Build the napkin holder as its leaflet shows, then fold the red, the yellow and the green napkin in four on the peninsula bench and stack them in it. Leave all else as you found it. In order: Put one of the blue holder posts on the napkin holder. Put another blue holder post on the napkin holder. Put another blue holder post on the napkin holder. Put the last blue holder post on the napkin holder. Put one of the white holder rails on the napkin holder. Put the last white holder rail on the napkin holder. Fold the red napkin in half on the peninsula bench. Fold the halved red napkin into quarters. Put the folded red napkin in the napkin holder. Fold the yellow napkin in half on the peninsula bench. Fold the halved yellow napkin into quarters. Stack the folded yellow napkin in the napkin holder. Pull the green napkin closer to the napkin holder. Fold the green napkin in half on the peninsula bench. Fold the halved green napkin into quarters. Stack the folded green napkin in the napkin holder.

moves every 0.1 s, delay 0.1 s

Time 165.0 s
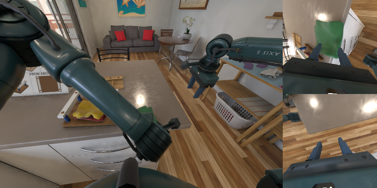C540 R562571350497599515488485598053e614513286 L502592312492574567508568427054e455506302 E495540

R499500500 L500511500
hold
hold
hold
hold
L499510501e500512504
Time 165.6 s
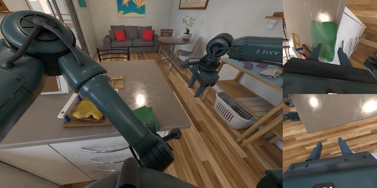C540 R562571350498599515488485598053e614513286 L503596312492573568508568428054e456508302 E495540

L498520504e498524508
L497519513e493521508
L497510522e490509504
L497498520
L498489514
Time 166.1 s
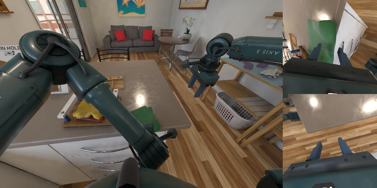C540 R562571350498599515488485598053e614513286 L502603318492573568508568428054e453515305 E495540

L499484506
L500484500500500500486
L501489495
L501495494500499500475
L501499494
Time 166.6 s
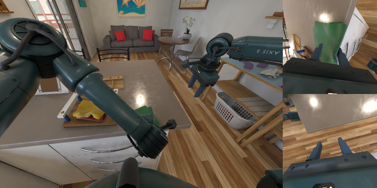C540 R562571350498599515488485598053e614513286 L501596319492573568508568427038e450510304 E495540

L501502494500500500479
L501505493
L501506494500500500483
L500505494
L500504495
